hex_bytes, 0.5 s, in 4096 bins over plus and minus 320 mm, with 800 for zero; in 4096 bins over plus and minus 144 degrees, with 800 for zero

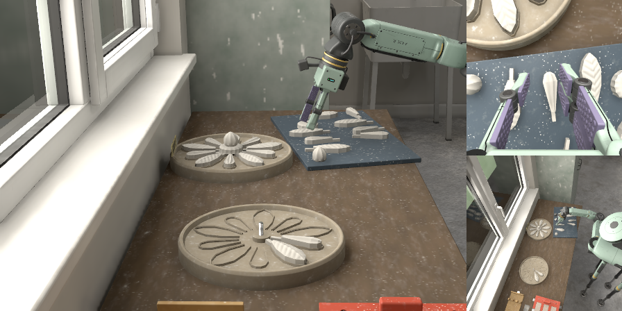R 183 503 1800, -36 93 4, -1 -5 100, 40. Base. Camera 582, -1 31 95, 100 3 0

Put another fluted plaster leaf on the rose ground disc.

7D684A83681380382FAB4800800800
